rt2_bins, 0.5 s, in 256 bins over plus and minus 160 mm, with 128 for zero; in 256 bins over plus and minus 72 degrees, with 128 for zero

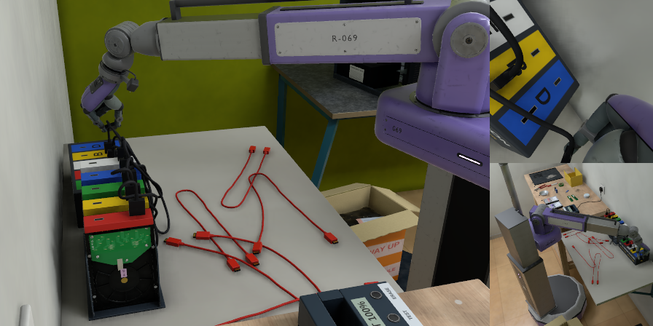R 457 -630 104, -40 -24 -89, 88 -37 -30, 2, tips 14 32 122, 16 64 122, 7 33 70, -8 29 65, -17 31 57. Base. Camera 912 567 604, -52 -74 -43, -82 57 2

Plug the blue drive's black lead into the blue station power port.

0 135 139 141 149 107 126 255 128 128 128 128 128 128 128 128 128 128 128 128 128 128 128 128 128 128
